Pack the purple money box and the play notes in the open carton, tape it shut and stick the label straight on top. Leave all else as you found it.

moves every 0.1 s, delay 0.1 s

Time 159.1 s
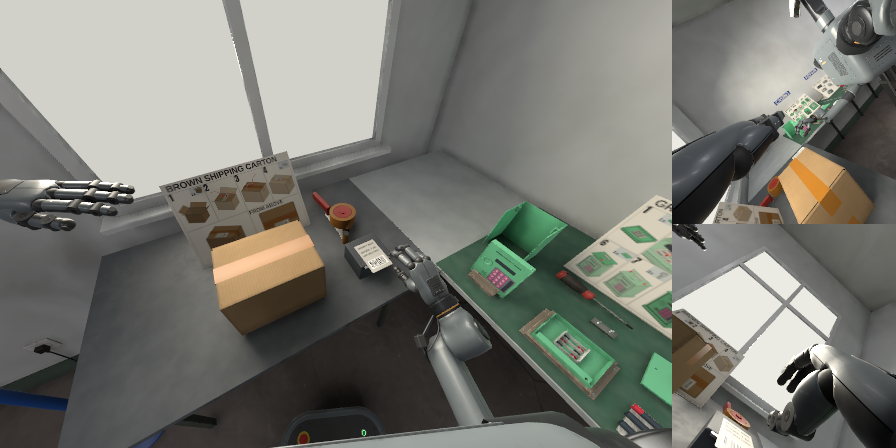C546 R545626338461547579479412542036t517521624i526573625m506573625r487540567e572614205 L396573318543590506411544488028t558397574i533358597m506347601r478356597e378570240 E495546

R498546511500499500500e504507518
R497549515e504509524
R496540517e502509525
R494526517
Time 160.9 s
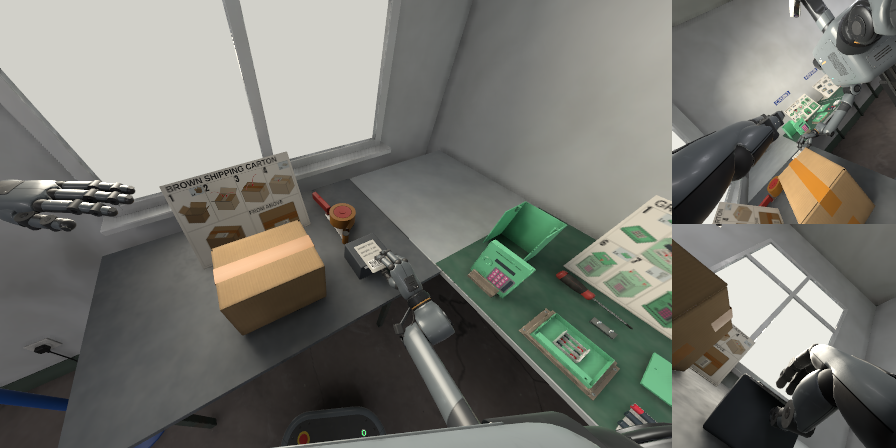C546 R540648352460547579479412542025t517526624i525567625m506568625r487540567e571621223 L396573318543590506411544488028t558397574i533358597m506347601r478356597e378570240 E495546

Rt500504500i499494500m500495500
Rt500505500i499494500m500495500
Rt500505500i499494500m500495500
Rt500505500i499493500m500495500
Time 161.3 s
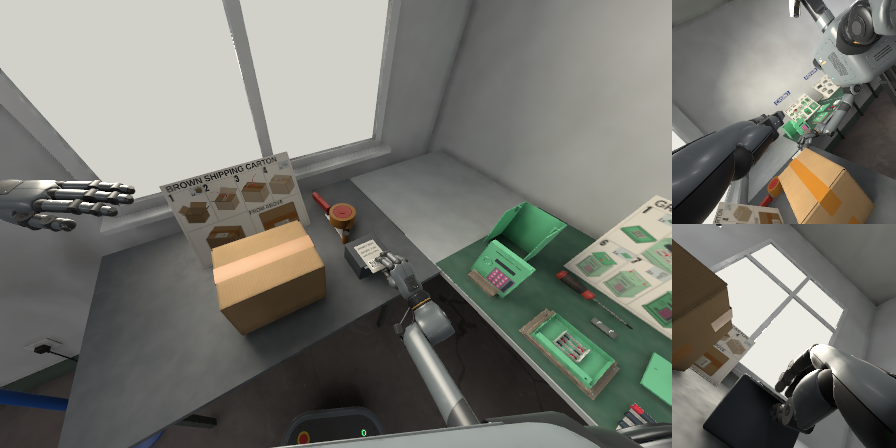C546 R540648352460547579479412542013t517531624i525560625m506562625r487540567e571621223 L396573318543590506411544488028t558397574i533358597m506347601r478356597e378570240 E495546

Rt500505500i499493500m500495500
Rt500505500m500495500
Rt500505500i500498499m500495500
Rt500500499m500495500
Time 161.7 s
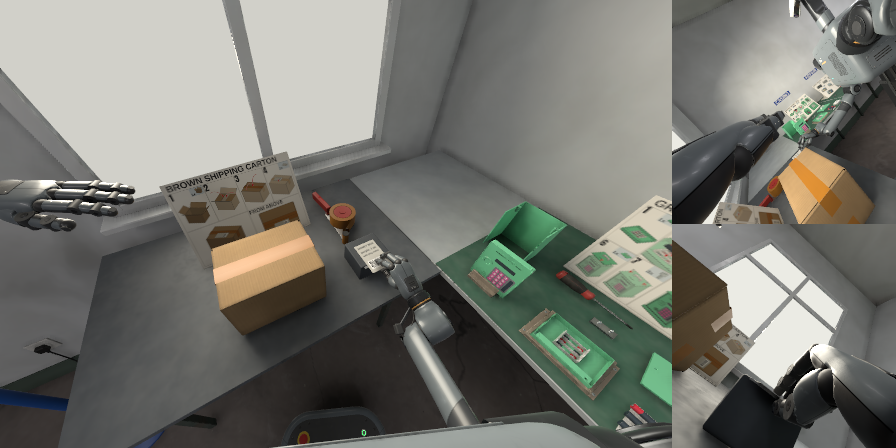C546 R540648352460547579479412542002t517536624i524555626m506556625r487540567e571621223 L396573318543590506411544488028t558397574i533358597m506347601r478356597e378570240 E495546

Rt501504499i499493498m500499499
Rt501508497i499490497m500497497r500500498
Rt502514496i499489497m500495497r500500497
Ri499489496m500495497
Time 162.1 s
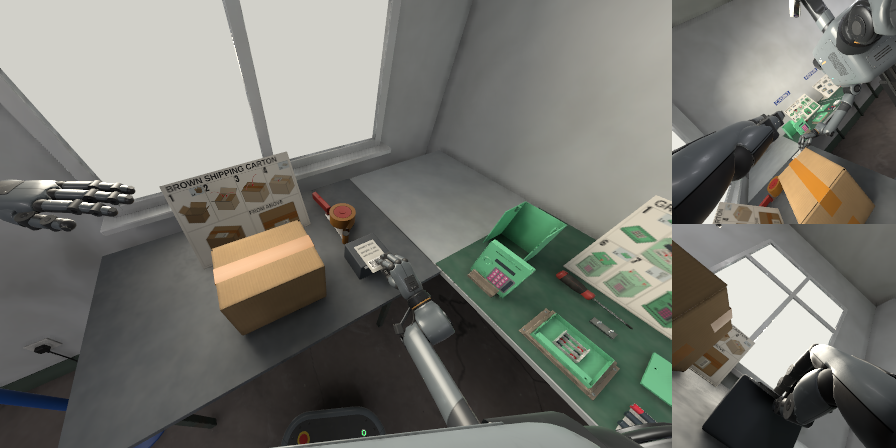C546 R540648352460546579479411541000t517538623i524554626m506554624r487540566e571621223 L396573318543590506411544488028t558397574i533358597m506347601r478356597e378570240 E495546

R502500497r500500497
R505498491t501511496r500500497
R508496485m500496498
R510493480i499489496r500500497
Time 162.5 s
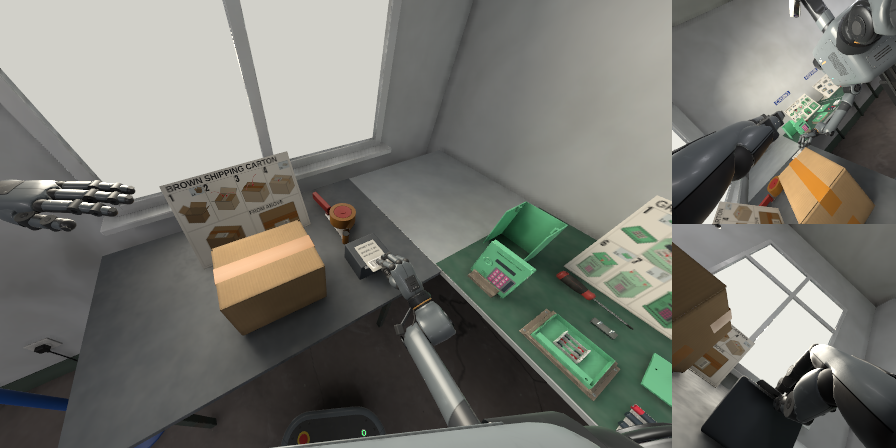C546 R541647349460547579479412542000t517540623i524553626m506554623r487540562e573620218 L396574318543590506411544488028t558397574i533358597m506347601r478356597e378570239 E495546

R510490480
R511486479
R511481479r500501497
R511476478
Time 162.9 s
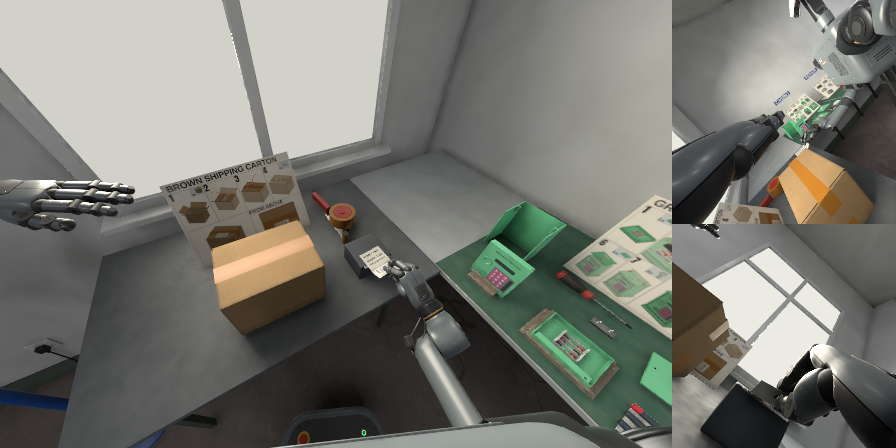C546 R546642340460547579479412542000t516540623i524551625m506554624r487540559e576616209 L396573318543590506411544488028t558397574i533358597m506347601r478356597e377570240 E495546

R510471479
R509465481
R507459487i499492497r500501499
R504455493
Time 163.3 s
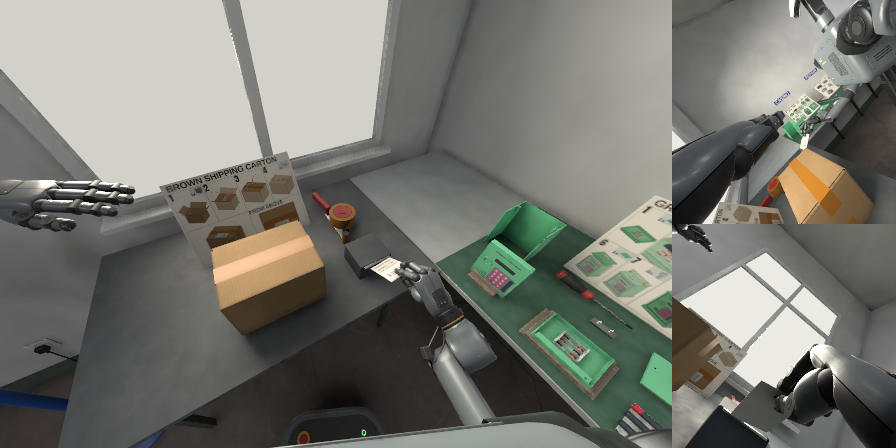C546 R550628332460547579479412542000t516540623i524551625m506554624r487541557e581609200 L396573318543590506411544488028t558397574i533358597m506347601r478356597e378570240 E495546

R502452496
R501451497
R498453497
R495455497
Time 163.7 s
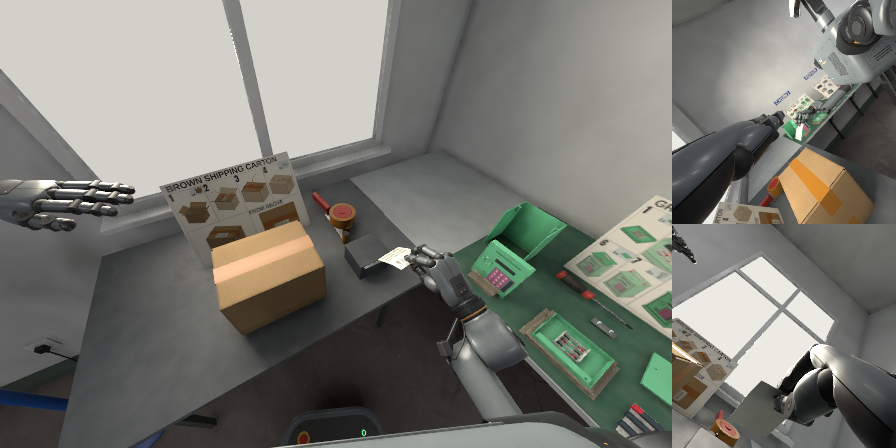C546 R551607330460547579479412542000t516540623i524551625m506554624r486542556e589603197 L396573318543590506411544488028t558397574i533358597m506347601r478356597e378570240 E495546

R488460498500495500500 L502504499500499500500
R480467499500488499500 L506510496500497500500
R474473500500483498500 L509515495500495500500
R469478500500482498500 L510516494500495500500
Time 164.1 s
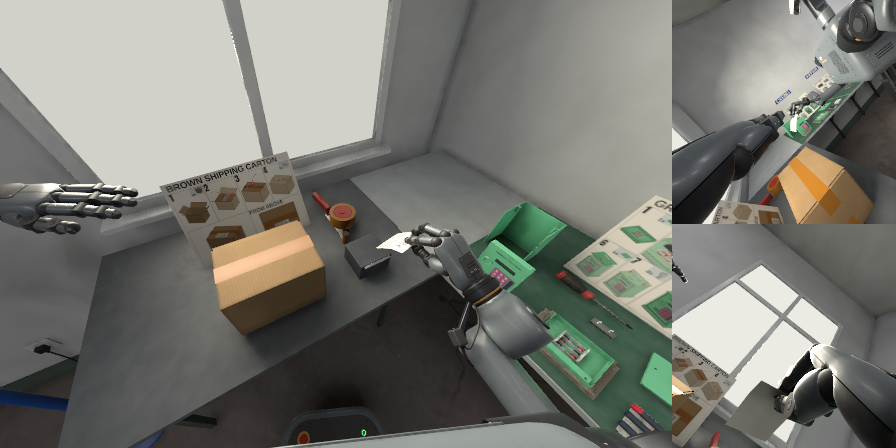C546 R544591329452548573473412539000t516540623i524551625m506554624r486542556e605597205 L398576317543590507411544486028t558397574i533358597m506347601r478356597e378573235 E495546

R465482500499481498500 L509515494500495500500
R464485500499481498500 L509516494500495499500
R464487501499481498500 L509516494500495499500
R465489501500482498500 L509516494500495500500
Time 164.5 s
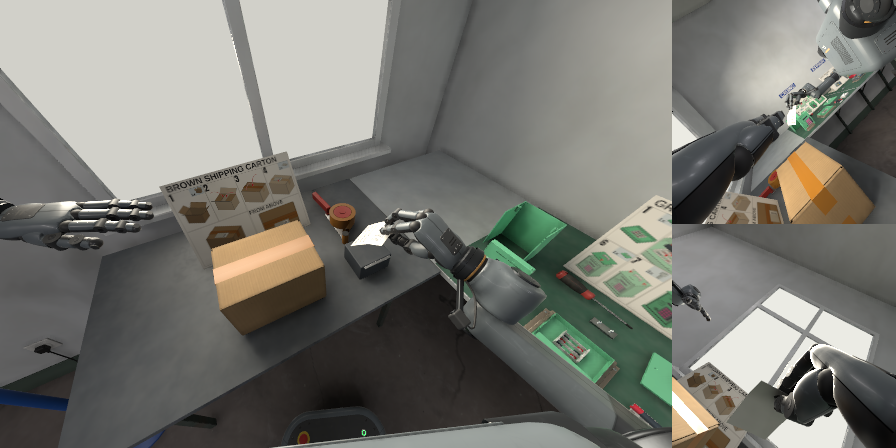C546 R528583329435550557460414531000t516540623i524551625m506554624r486542556e619589227 L402583314543590511413544479028t558397574i533358597m506347601r478356597e380578228 E495546

R465491501500482498500 L509516494500496500500
R465494501499481498500e507487555 L509516493500496500500
R465496501499481498500e501487556 L509516494500495500500
R465498502499482497500e496489554 L509516494500495500500
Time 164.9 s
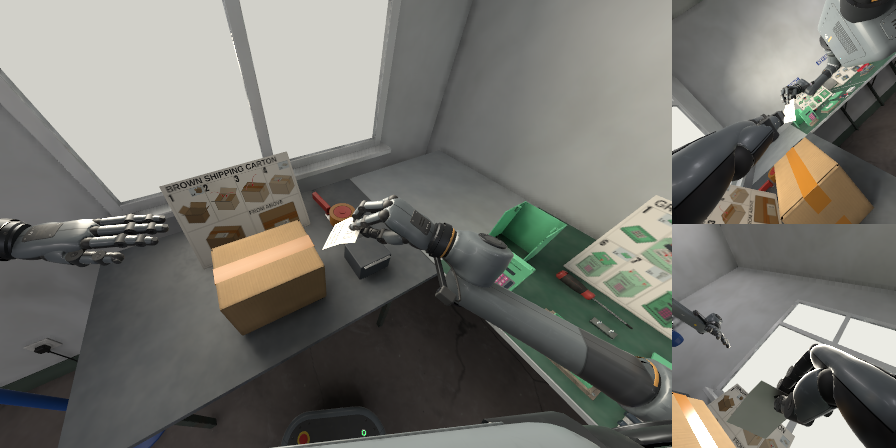C546 R512580329423553536450415519000t516540623i524551625m506554624r486542556e623583251 L406590311541590514414544472028t558397574i533358597m506347601r478356597e382582220 E495546

R464500502499482497500e490490554 L510516493500495500500
R463502501499481498500 L510516493500495499500
R463505501500481498500 L509516494500495499500
R463507501500481498500 L509516494500496500500
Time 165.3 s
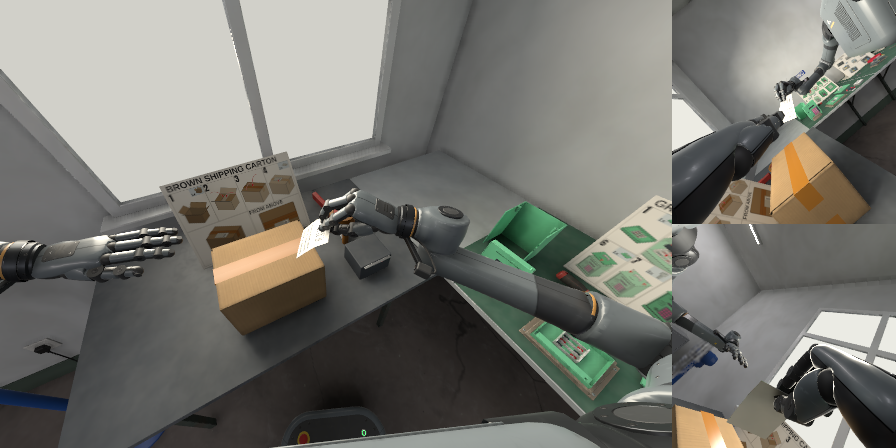C546 R496580329419556513444418505000t516540623i524551625m506554624r486542556e616580274 L410597309541590517417544466028t558397574i533358597m506347601r478356597e386585213 E495546

R462509502499481498500 L509516494500496500500
R462511502499481498500 L509516494500495500500
R462514501499482498500 L509516494500495500500
R462516501499482498500 L509516493500495500500e512510486
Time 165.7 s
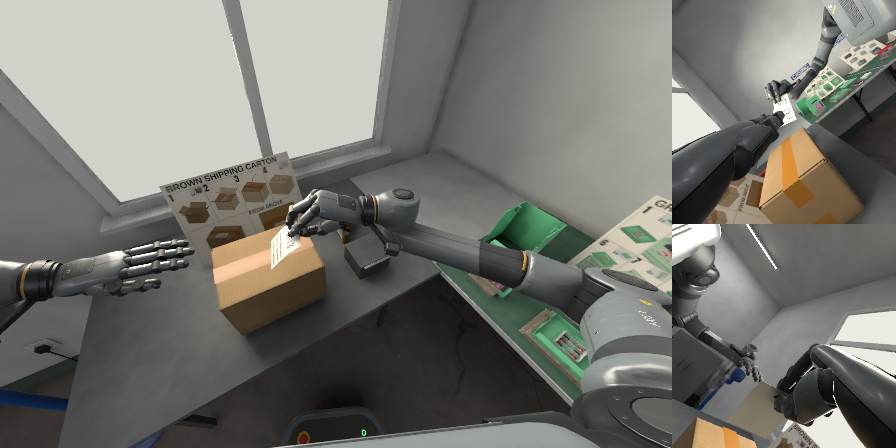C546 R479585329420559489442419489000t516540623i524551625m506554624r486542556e601580293 L414605306539590520420544460028t558397574i533358597m506347601r478356597e389588206 E495546

R462518501499482497500 L510516493500495500500
R462520501500482497500 L510516494500495500500
R471516501500486498500 L507512495
R486507500 L503505498501499499500
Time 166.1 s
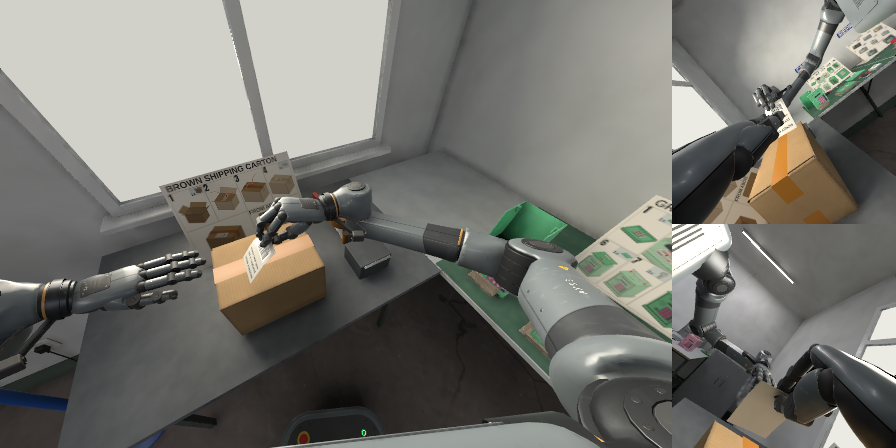C546 R463593329428561467445421474000t516540623i524551625m506554624r486542556e580580306 L418611304537590522423543454028t558397574i533358597m506347601r478356597e394591201 E495546

R498501500 L501501499
L502500499500500500500
R502500500500500500500
hold
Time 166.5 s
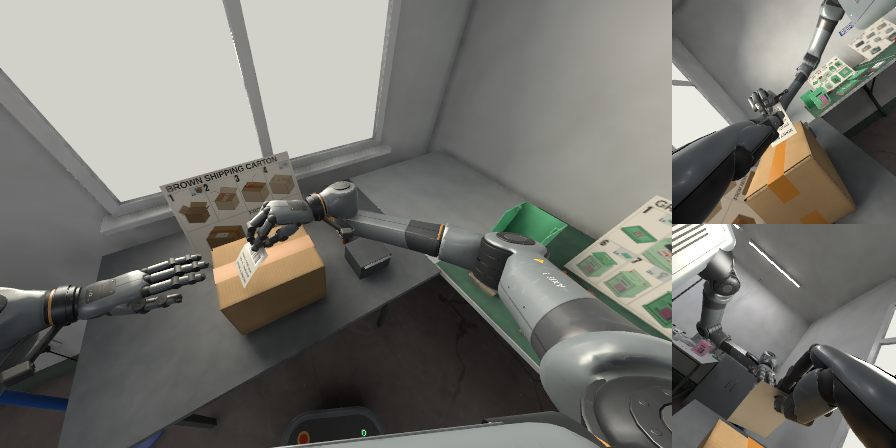C546 R461594329429561465445421473000t516540623i524551625m506554624r486542556e578580306 L419612303538590523423544454028t558397574i533358597m506347601r478356597e394592201 E495546

hold
hold
hold
R500499500
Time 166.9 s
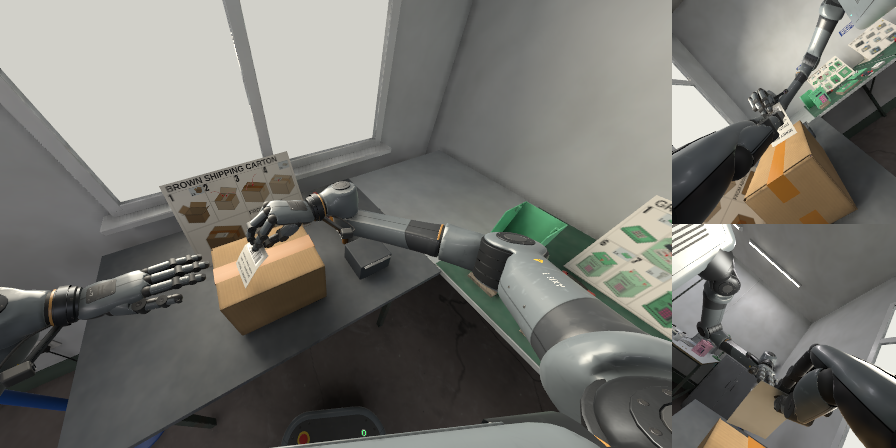C546 R462594329429562465445421473000t516540623i524551625m506554624r486542556e579580306 L419612303538590523423544454028t558397574i533358597m506347601r478356597e395591200 E495546

R500499500 L500499500
hold
hold
hold
R501510503497502499500 L504504502
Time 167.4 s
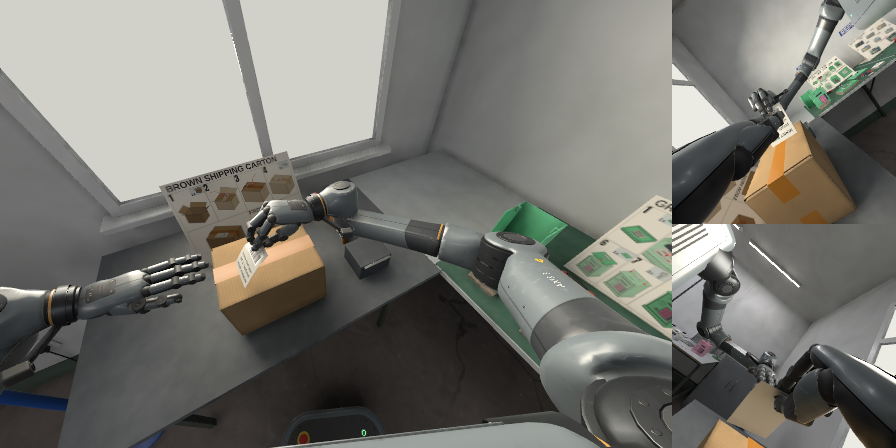C546 R461594329429562465445421473000t516540623i524551625m506554624r486542556e579580306 L419612303538590523423544454028t558397574i533358597m506347601r478356597e395591200 E495546

R502520507494505497500 L508509504
R502521508493506497500 L509511506
R503517508494505497500 L510510506
R507514507497503498500 L511511506
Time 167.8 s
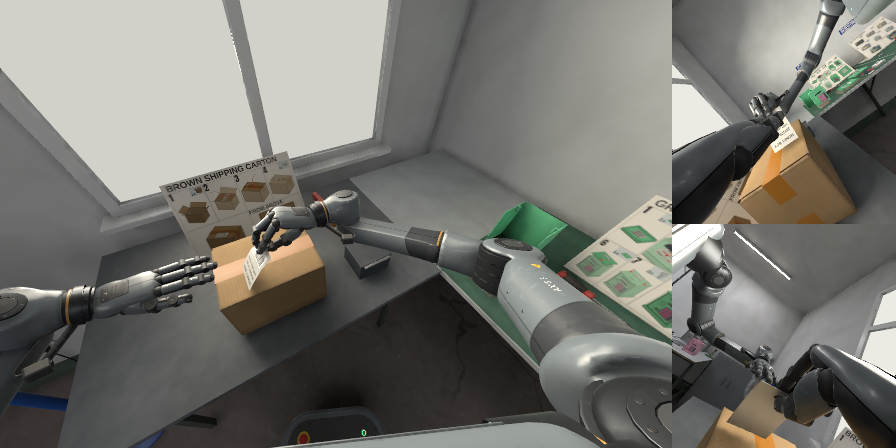C546 R462602332429561465440422485000t516540623i524551625m506554624r486542556e579583304 L423616305538590523423544454028t558397574i533358597m506347601r478356597e395593202 E495546

R511514507 L513513506
R513514506 L513513506
R512515505 L514513507
R509516505 L514514507
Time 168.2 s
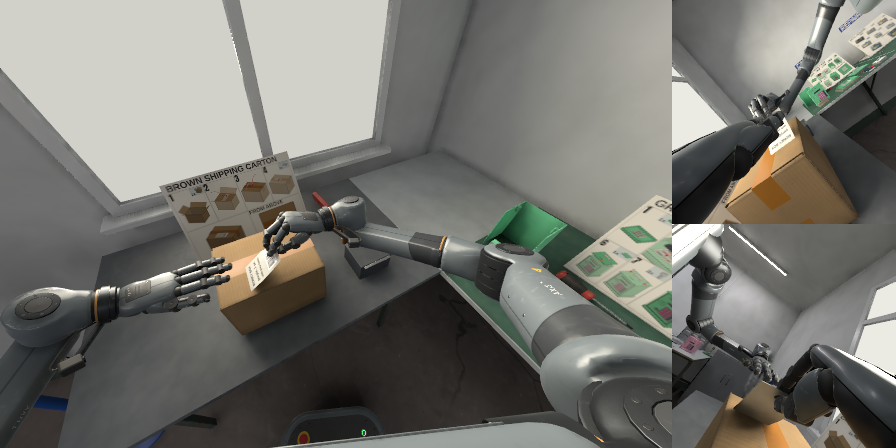C546 R467608335429561465439422486000t516540623i524551625m506554624r486542556e580584303 L428622308538590523423544454028t558397574i533358597m506347601r478356597e396596204 E495546

R507516504 L513514507
R505517503499500500500 L513514506
R504516502 L513512506
R502510501 L508507504
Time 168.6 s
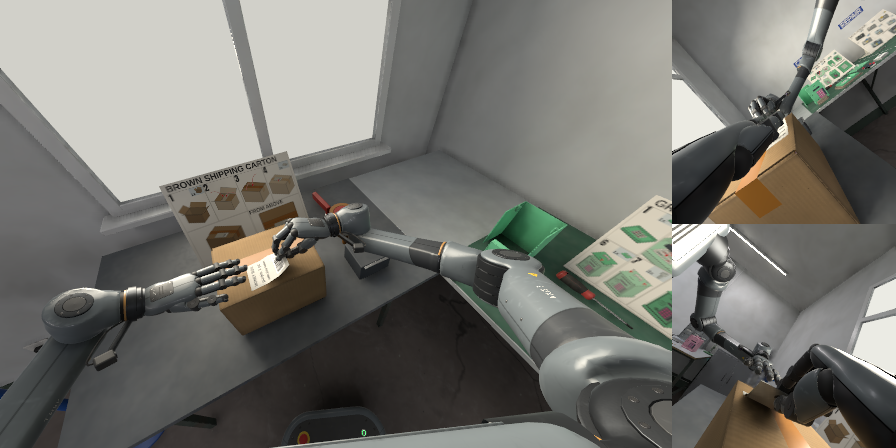C546 R470615336429561465440422486000t516540623i524551625m506554624r486542556e579587302 L434628311538590523423544454028t558397574i533358597m506347601r478356597e398598206 E495546

hold
hold
hold
hold
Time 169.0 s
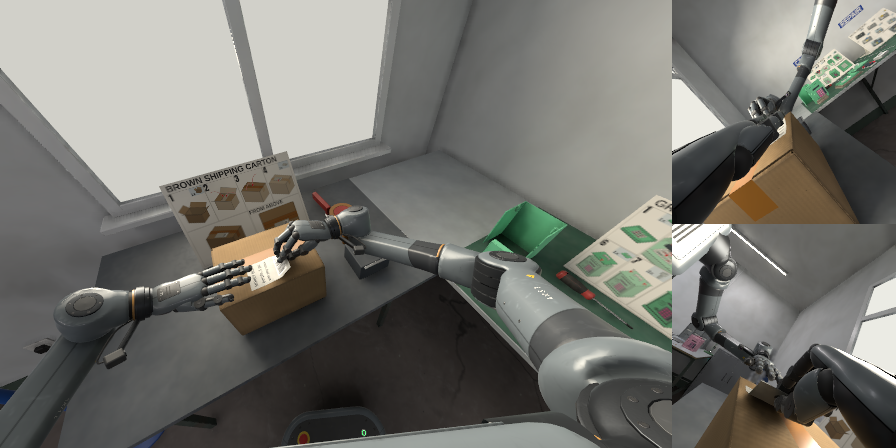C546 R470616337429561465439422486000t516540623i524551625m506554624r486542556e579587302 L435629311538590523423544454028t558397574i533358597m506347601r478356597e398599207 E495546

hold
hold
L500500501
hold
L500500500
